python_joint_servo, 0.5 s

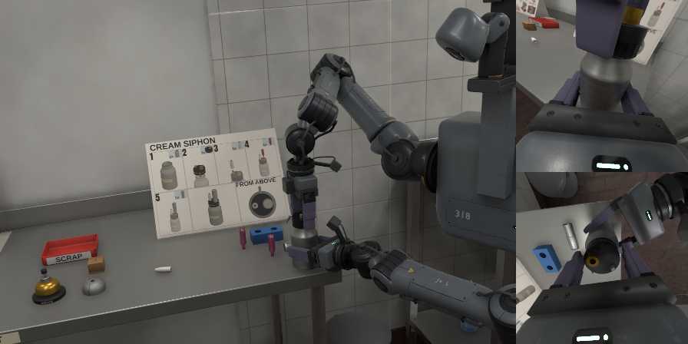R joints 20 127 -4 140 -73 36 164, 272 -402 979, 0 0 -100, 45 89 0, 70. L joints 66 -10 -98 92 0 -15 -113, 272 -407 900, -2 -99 -14, -100 2 0, 70. Torso joints 255. Base. Camera 1165 421 1504, -64 -70 -31, -72 69 -8
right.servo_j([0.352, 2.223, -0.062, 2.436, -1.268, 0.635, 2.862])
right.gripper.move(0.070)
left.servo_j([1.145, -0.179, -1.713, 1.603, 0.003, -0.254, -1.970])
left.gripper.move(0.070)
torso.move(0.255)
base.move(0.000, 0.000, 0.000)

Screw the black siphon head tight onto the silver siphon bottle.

right.servo_j([0.371, 2.278, -0.035, 2.405, -1.272, 0.713, 2.344])
left.servo_j([1.146, -0.181, -1.712, 1.601, 0.000, -0.256, -1.969])
left.gripper.move(0.060)
